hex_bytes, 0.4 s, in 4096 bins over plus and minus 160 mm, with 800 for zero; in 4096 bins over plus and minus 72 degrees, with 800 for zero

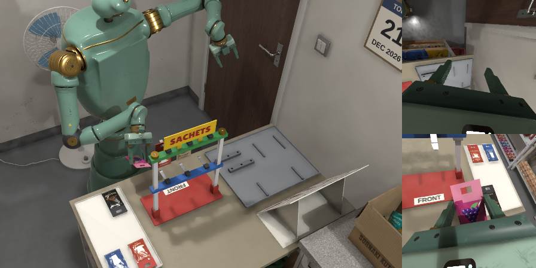R -174 1375 1209, 10 70 -71, -87 -29 -41, 66. L 207 1157 1681, 40 90 14, 85 -43 31, 77. Base. Camera 1543, 5 70 71, 100 -7 0

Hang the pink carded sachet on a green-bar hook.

98750A4157B8A5B84E6D98008008008008008004D1800800800
